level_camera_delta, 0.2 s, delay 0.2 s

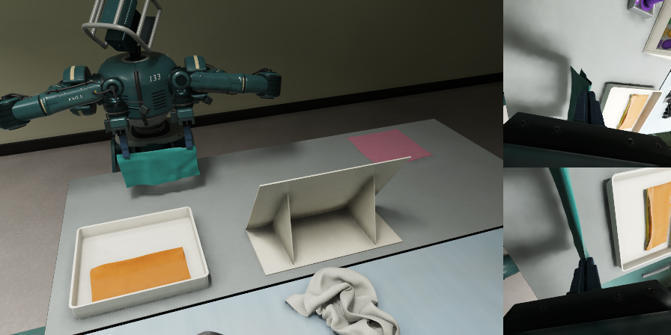R -414 621 1101, 7 97 -24, 26 -25 -93, 2. L -221 620 1153, 7 97 -25, 25 -26 -93, 2. Base. Camera 807, -1 53 85, 100 2 0

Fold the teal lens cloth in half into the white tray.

R491500449497499499498 L491500451497499499498 B500500500
